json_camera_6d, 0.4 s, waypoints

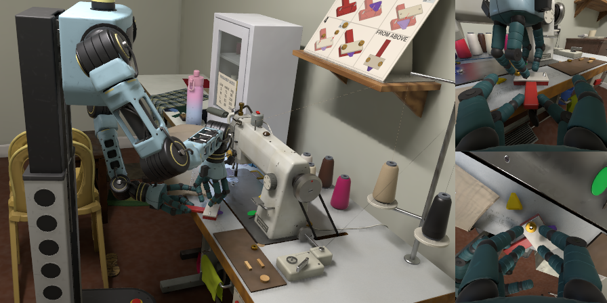R -54 149 1429, -11 93 35, 76 31 -57, 22, tips 19 -19 131, 19 19 131, -19 18 131, -19 -18 131. L -121 160 1426, 98 21 -7, -15 38 -91, 112, tips 19 70 129, 19 -59 132, -19 -18 131, -19 18 131. Base. Camera 738, 8 -92 -39
{"right": {"position": [-0.054, 0.149, 1.429], "rotation": [0.641, -0.205, 0.740, 0.759, 0.309, -0.573], "gripper": 0.022, "thumb": [0.019, -0.019, 0.131], "index": [0.019, 0.019, 0.131], "middle": [-0.019, 0.018, 0.131], "ring": [-0.019, -0.018, 0.131]}, "left": {"position": [-0.121, 0.160, 1.426], "rotation": [0.164, -0.902, -0.399, -0.150, 0.377, -0.914], "gripper": 0.112, "thumb": [0.019, 0.070, 0.129], "index": [0.019, -0.059, 0.132], "middle": [-0.019, -0.018, 0.131], "ring": [-0.019, 0.018, 0.131]}, "base": [0.000, 0.000, 0.000]}

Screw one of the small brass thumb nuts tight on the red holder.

{"right": {"position": [-0.037, 0.151, 1.427], "rotation": [-0.337, -0.350, 0.874, 0.939, -0.056, 0.339], "gripper": 0.022, "thumb": [0.019, -0.019, 0.131], "index": [0.019, 0.019, 0.131], "middle": [-0.019, 0.019, 0.130], "ring": [-0.019, -0.019, 0.131]}, "left": {"position": [-0.121, 0.160, 1.426], "rotation": [0.164, -0.902, -0.399, -0.150, 0.377, -0.914], "gripper": 0.111, "thumb": [0.019, 0.070, 0.129], "index": [0.019, -0.058, 0.132], "middle": [-0.019, -0.004, 0.126], "ring": [-0.019, 0.004, 0.126]}, "base": [0.000, 0.000, 0.000]}
